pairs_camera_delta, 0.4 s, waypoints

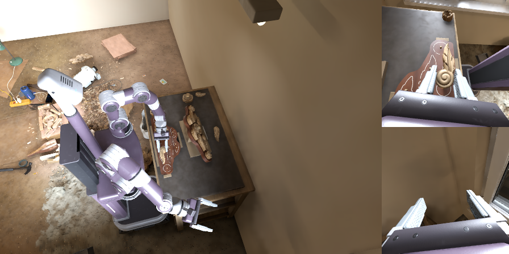R 89 393 1063, 89 38 26, -24 87 -43, 94. L -181 148 1574, 4 97 22, -100 5 -4, 39. Base. Camera 2302, 1 -54 -84

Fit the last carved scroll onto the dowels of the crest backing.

R: position x=+0 y=+1 z=+0 rotation rx=+0.0 ry=+0.1 rz=-0.1 | L: position x=-6 y=-14 z=+9 rotation rx=+0.7 ry=+0.1 rz=+0.5 grip=-10 | base forward=+0 left=+0 turn_left=+0.0
